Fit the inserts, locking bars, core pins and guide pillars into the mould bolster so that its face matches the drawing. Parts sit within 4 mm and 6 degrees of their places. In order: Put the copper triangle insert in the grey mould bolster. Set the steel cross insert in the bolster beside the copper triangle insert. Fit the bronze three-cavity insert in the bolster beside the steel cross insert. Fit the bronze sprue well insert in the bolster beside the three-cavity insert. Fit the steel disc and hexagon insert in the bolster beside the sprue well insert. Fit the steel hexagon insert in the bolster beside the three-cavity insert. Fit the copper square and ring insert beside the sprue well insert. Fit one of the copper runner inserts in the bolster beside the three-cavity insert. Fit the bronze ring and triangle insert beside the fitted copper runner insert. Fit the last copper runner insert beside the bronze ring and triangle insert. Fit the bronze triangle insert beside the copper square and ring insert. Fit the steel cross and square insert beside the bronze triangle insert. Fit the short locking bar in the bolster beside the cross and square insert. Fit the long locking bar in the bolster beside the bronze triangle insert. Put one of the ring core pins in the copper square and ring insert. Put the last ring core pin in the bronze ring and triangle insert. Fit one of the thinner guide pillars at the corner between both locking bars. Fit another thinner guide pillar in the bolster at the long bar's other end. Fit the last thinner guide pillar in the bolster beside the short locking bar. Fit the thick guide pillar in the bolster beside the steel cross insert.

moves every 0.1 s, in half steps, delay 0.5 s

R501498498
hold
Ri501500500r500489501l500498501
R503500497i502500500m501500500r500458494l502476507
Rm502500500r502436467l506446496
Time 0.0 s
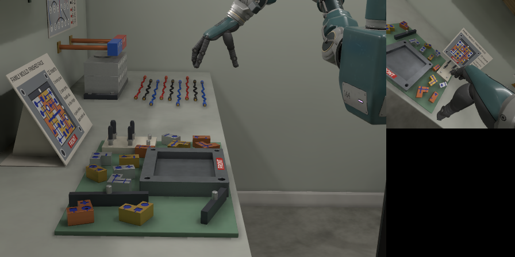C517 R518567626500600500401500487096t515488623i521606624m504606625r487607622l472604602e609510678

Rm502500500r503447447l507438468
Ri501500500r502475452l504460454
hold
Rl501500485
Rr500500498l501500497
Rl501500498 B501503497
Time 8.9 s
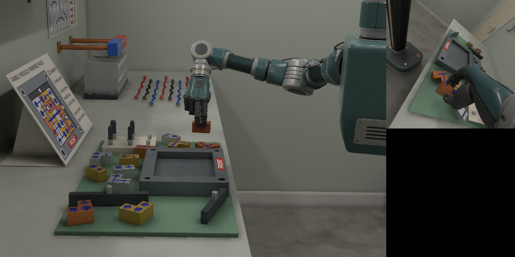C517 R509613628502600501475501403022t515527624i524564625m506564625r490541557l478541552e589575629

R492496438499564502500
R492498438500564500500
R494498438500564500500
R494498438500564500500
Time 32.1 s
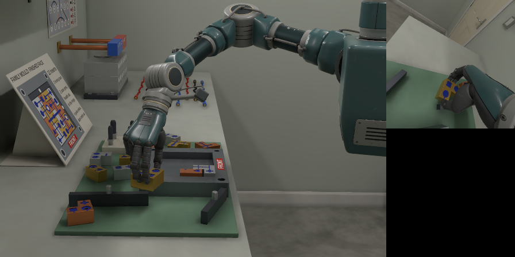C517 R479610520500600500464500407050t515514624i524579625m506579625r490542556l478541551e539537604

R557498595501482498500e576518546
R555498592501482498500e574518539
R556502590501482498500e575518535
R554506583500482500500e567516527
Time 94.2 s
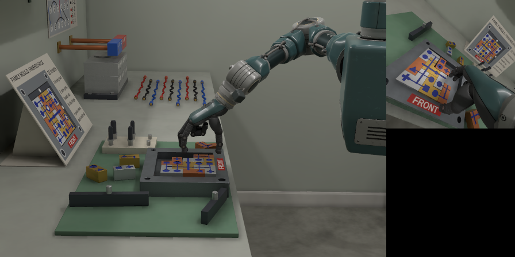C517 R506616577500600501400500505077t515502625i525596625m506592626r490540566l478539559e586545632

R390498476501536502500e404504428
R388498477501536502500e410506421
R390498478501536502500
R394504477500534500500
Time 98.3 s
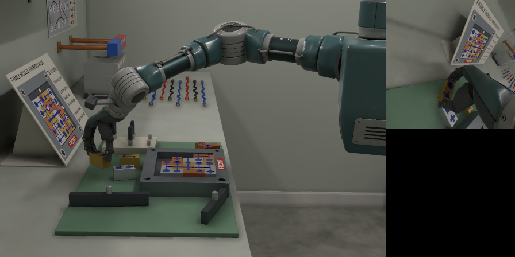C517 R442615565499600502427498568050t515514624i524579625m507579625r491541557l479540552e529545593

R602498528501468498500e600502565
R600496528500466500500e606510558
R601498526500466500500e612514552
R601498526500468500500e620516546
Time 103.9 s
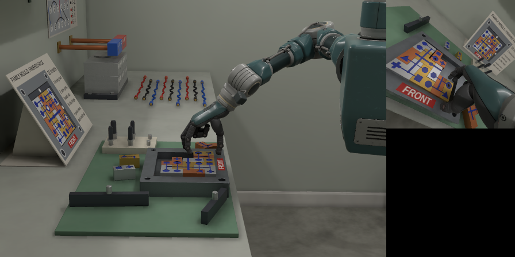C517 R509619585500600500400500502070t514504625i524589626m506589626r490540566l479539560e597549633

R506500570502568499500
R506506568502566501500
R506512562502562501500
R504522545500546500500
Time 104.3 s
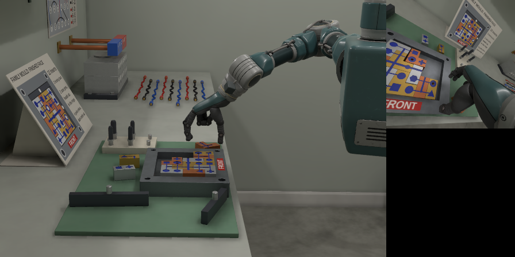C517 R510615596499600500407499538076t515501625i524592626m506592625r490540566l479539560e600547633

R503530526501528498500
R503522511
R502508501502504501500
hold
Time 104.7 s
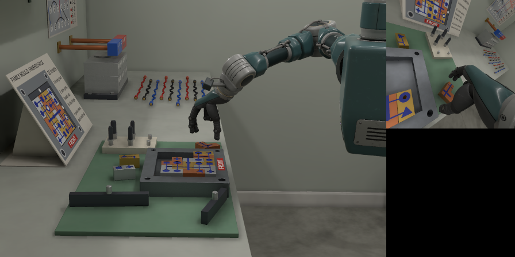C517 R511615610499600501435499576076t515501625i524592626m506592625r490540566l479539560e598547633

hold
hold
R498516499t500501500i500498500m500497500e496496501
R498530501t500503500i500496500m500495500
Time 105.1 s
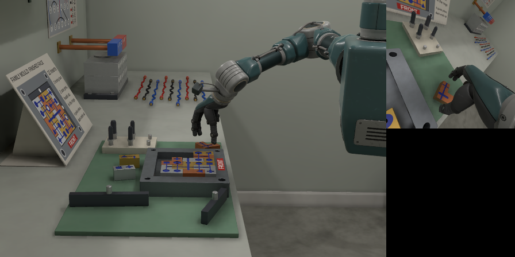C517 R511620616500600501450500587076t515501625i524592626m506592625r490540566l479539560e594548633

R498536499
R501532498502500501500t500503500i500496500m500495500
R501518498t500503500i500496500m500495500
R501506498t500503500i500496500m500495500
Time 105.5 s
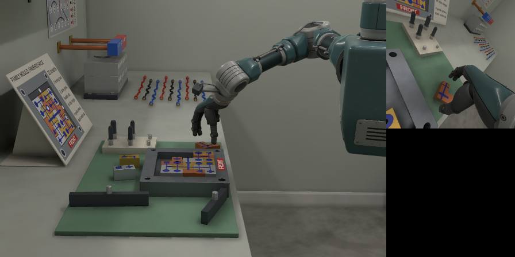C517 R511621616500600501450499587076t515502625i524592626m506592625r490540566l479539560e593548633

Rt500503500i500496500m500495500
Rt500503500i500496500m500495500
Rt500503500i500496500m500495500
Rt500503500i500495500m500500499
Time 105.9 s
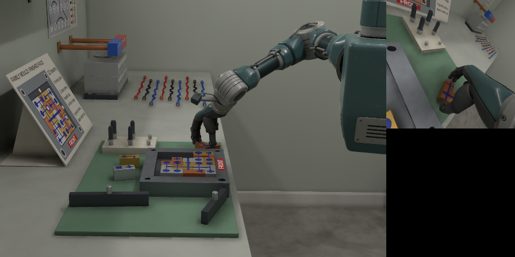C517 R511627616500600502450498587068t515504625i524588626m506586625r490540566l479539560e591549633

Rt500503500i500495500m500501500
Rt500504500i500499500
hold
Rt500504500
Rt500504500
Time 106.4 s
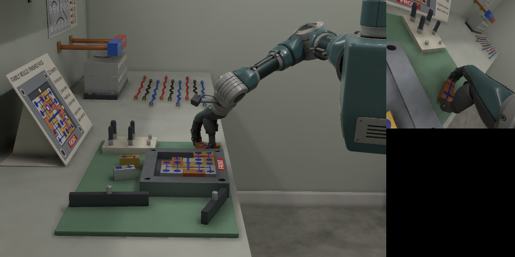C517 R511628616499600502450498587057t515509625i524581626m506581626r490540566l479539560e591549633

Rt500500499m500499500
Rt501512498i499493499m500493498r500501499l500500499
Rt502525495i499486498m499487497r500500497l501500497
Rt502534492i498482497m499483496
Rr500500497
Rt503535491i498481497m500482496r500500497l501501497
Rr500500497
Rr500500497
R503496497r500500497l500500498
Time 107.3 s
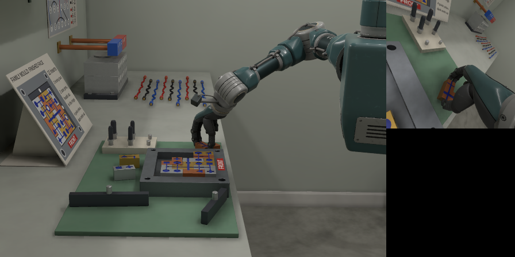C517 R511628616500600502450498587050t515515624i524580625m506580625r490540564l479539557e591549633

hold
hold
Rr499501498l500501498
hold
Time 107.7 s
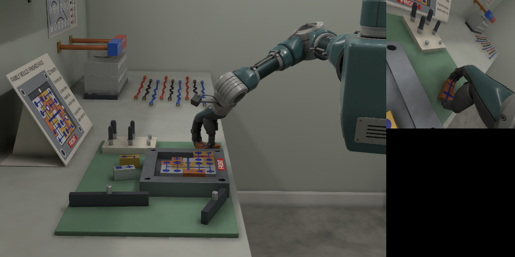C517 R511628616500600502450498587050t515515624i523579625m506579625r491540560l480540554e591549633

R501486498
R501468498
R496440491499494502500t502535490m499483495r500502499l500501499
R491418479500486500500
R482414466500474500500
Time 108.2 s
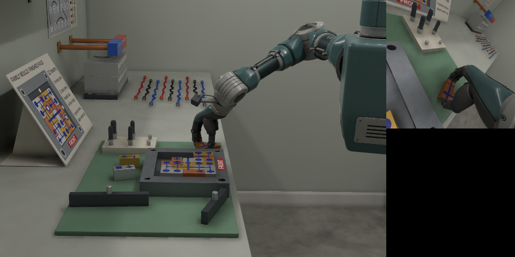C517 R511628616500600502450498587050t515515624i524579626m507579625r490540558l479540552e591549633

R474436451500462500500e499480498
R469464440500452500500e490484497
R464484434500448500500e482490497
R464494434500448500500e474494495
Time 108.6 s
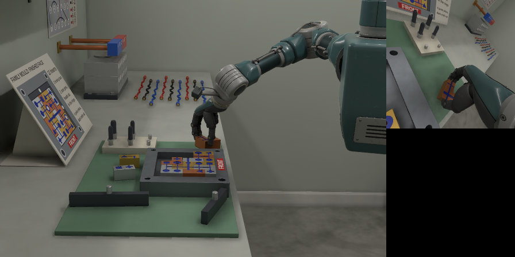C517 R510620615499600501448498585050t515515624i523579626m506579626r490542556l478541551e593548633

R464496436500448500500e472494494
R466496435500448500500e472494494
R466494435500448500500e471494494
R466496435500450500500e467492493
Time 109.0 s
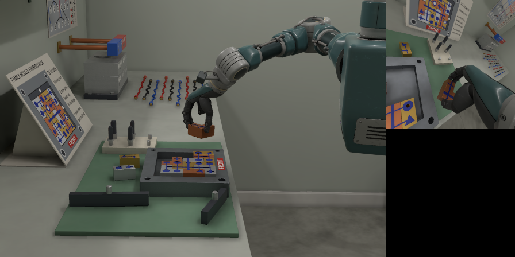C517 R505610605499600501426499568050t515515624i523579626m506579626r490542556l478542551e593545633

R468502437500452500500e467492493
R473508447500460500500e471496494
R481512464500472500500e475500493
R491512479500484500500
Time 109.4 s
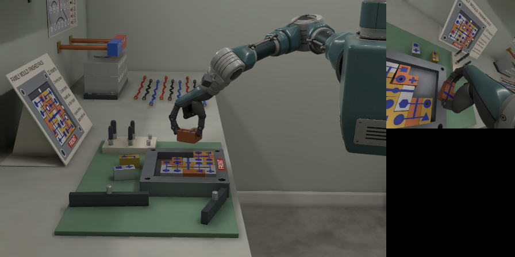C517 R496610591500600501405499532050t515515624i523579626m506579626r490542556l478542551e585543631

hold
R501498496499498502500
hold
hold
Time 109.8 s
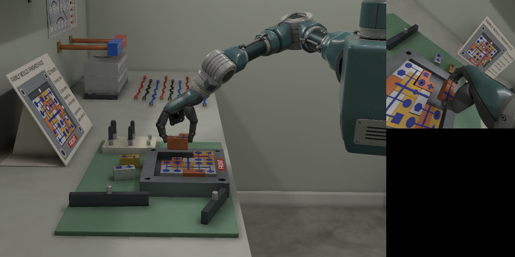C517 R490612581500600501400500505050t515515624i523579626m506579626r490542556l478542551e579542630

hold
R502498494
R502504494500502500500
R502518494
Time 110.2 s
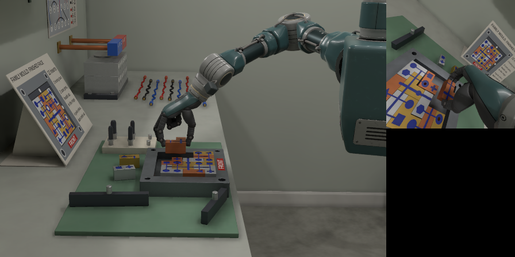C517 R490614580499600501400499500050t515515624i523579626m506579626r490542556l478542551e577542629

R503532497
R503536497
R502532494
R501518490
R502506486
R502498486
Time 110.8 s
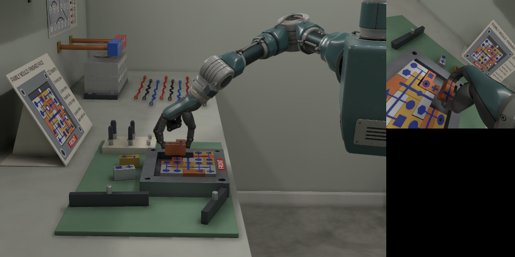C517 R489617579499600501400499501050t515515624i523579626m506579626r490542556l478542551e576544629

hold
hold
hold
hold
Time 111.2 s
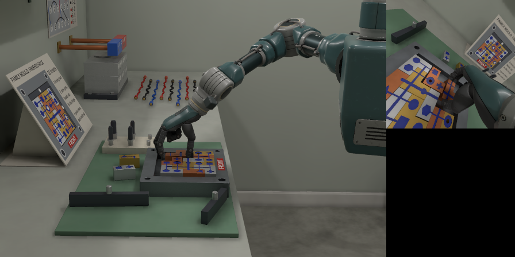C517 R490623578499600500400499501050t515515624i523579626m506579626r490542556l478542551e575547629

hold
hold
hold
R501496496
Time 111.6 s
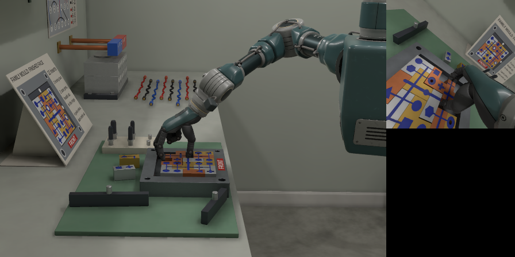C517 R490623577499600501400499501050t514515624i523579626m506579626r490542556l478542551e574547629

R502496494
hold
hold
R504500495t501518497i500491499m500491498
Rt500501500i501500500m500499500
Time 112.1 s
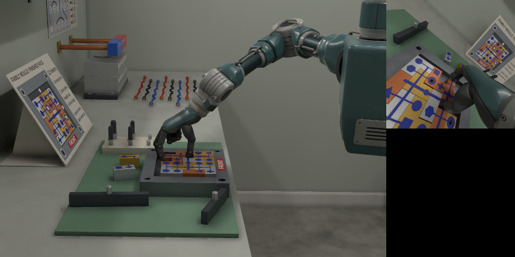C517 R490623577499600501400499501050t514515624i523579626m506579626r490542556l478542551e574547629

Rt500499500i500501500m500501500
R501498496499500498500t501499500i500502500m500501500
R498494499499500489500t501499500i499502500m500502500
R498490501500500479500t501498500i500503500m500503500e478474490
R495490503501500473500t501494500i500505500m500505500r500500503l500499503e467470485
R498490501501500473500t501496500i500503500m500503500r500499504e466472482
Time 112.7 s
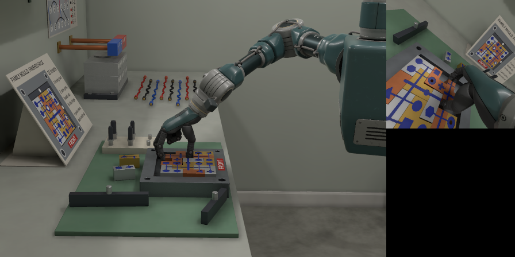C517 R490623577499600501400499501051t513514624i524580626m506580626r490542556l478542551e574547629

R511492499501500482500t501498500i501500500m501500500r500497504l501498506e486488492
R525496499t500501500i500499500r500498505l500499503e510496503
R530498498r500500504
R526500497i500498500m500497499r500500504l500500502
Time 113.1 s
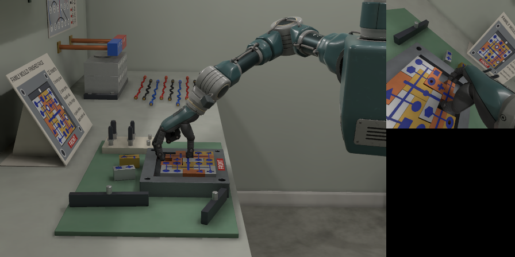C517 R489622577506600500400506501056t514511624i523582626m506582626r490542556l478542551e571545628

R522500496t500501500
R518500497i500497500r500500502
R513500497m500496499l500500502
Rr500500501
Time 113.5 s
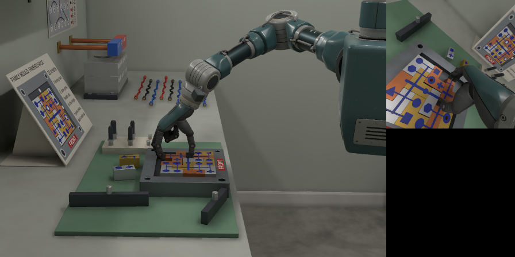C517 R491621577519598500402519501063t515508624i524586626m506586626r490540561l479540556e568541626

R499498498m500495499
R492498498i500497499l501500501
hold
R498498499i500499500
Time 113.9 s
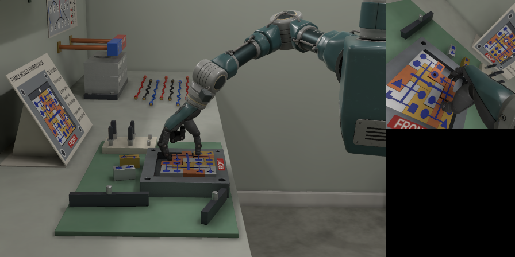C517 R495621577519598500402519501062t515509624i524586626m506586625r490540565l478540558e571541627

Ri500501500m499498500
Rm499499501
Ri500501500
Rm500500501
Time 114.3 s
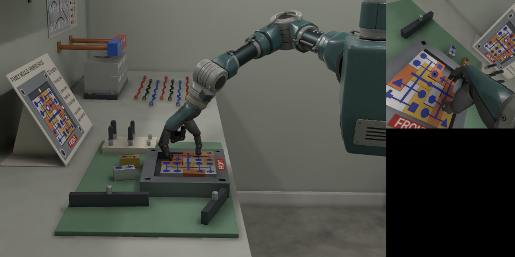C517 R495621577519598500402519501060t515509624i524584625m506584625r490540566l478539559e571541627

hold
hold
R499478498500502500500m501501500
R494460498502508501500
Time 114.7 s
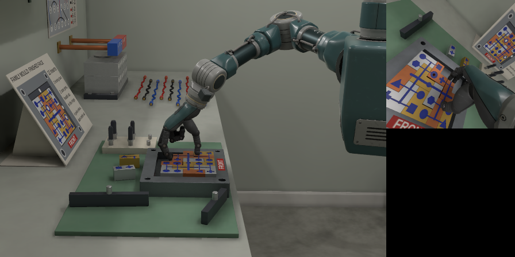C517 R495621577519598500402519501058t515509624i524583625m506582625r490540566l479539560e571541627

R479458502505526504500
R461472508509546507500
R447484512510560509500e440484469
R442494513512564510500
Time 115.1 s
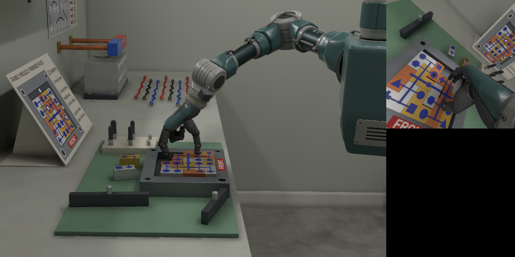C517 R494620577519598500402519502059t515509624i524584625m506583626r490540566l479539560e571541627

R443496511512566510500
R445498512510566509500
R444498514508566510500
R442498513506566510500e433502448
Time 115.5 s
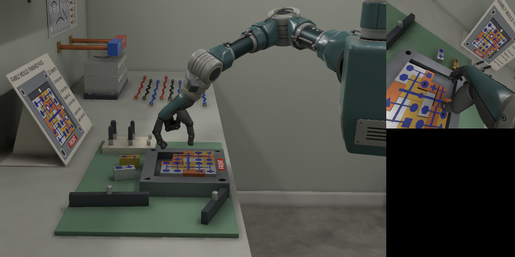C517 R489613579516599500404515524059t515509624i524584625m507583626r490540566l479539560e568538625

R443498511506566510500
R443498511506566510500
R447508512504564509500
R451518511502556509500
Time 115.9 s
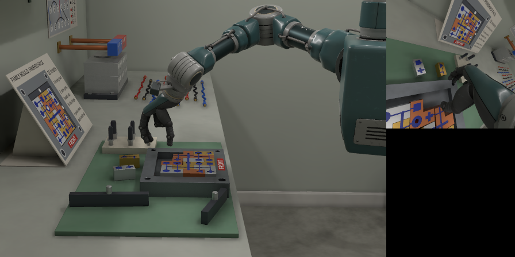C517 R475613582509600501429506570059t515509624i524584625m507583626r490540566l479539560e550537615

R467528507502540507500
R482532503501522504500
R494522498501510502500
hold
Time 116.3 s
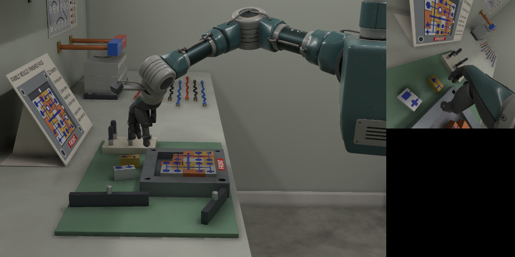C517 R464613585503600501463500593059t515509624i524584625m507583626r490540566l479539560e540538606

R501500496
hold
hold
R501516498500498500500t500505500i500494500m500495499e497502495
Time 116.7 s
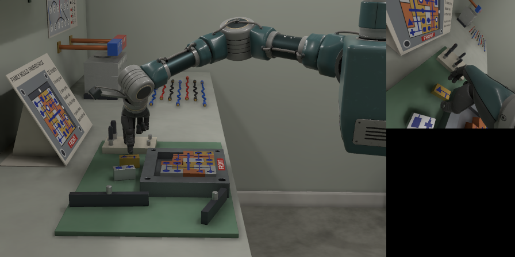C517 R458619587500600501488499599059t515509624i524584625m507583626r490540566l479539560e532545598

R500532500498496499500
R500538500t500505500m500495500
R501532498t500504500i500495500m500495500
R501518498t500504500i500495500
Rt500504500m500495500
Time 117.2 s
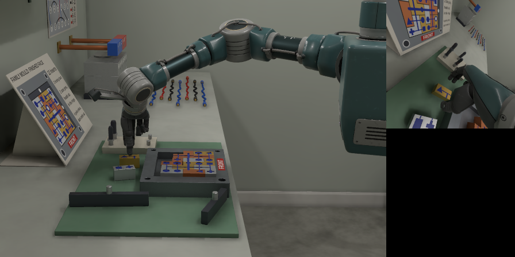C517 R457620586499600502488498599059t515509624i524584625m507583626r490540566l479539560e532546597

Rt500504500i500496500m500495500
R503498497t500504500i500496500m500495500
Rt500504500i500496500m500495500
Rt500504500i500496500m500495500
